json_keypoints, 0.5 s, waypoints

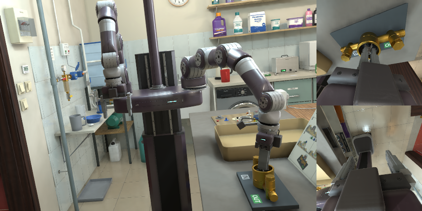R 312 -159 1133, 0 0 -100, 0 -100 0, 94. L 553 364 956, -5 -14 -99, 86 -51 2, 11. Base. Camera 1518 85 1394, -98 -6 -20, -4 99 -11
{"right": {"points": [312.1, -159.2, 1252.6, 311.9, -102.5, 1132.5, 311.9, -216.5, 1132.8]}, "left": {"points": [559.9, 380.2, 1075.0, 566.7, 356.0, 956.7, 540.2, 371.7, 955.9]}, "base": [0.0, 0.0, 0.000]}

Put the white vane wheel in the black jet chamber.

{"right": {"points": [311.2, -159.5, 1252.7, 311.0, -102.8, 1132.6, 311.0, -216.8, 1132.8]}, "left": {"points": [559.2, 379.9, 1072.1, 561.6, 358.4, 953.7, 544.4, 368.7, 953.2]}, "base": [0.2, 0.0, 0.000]}
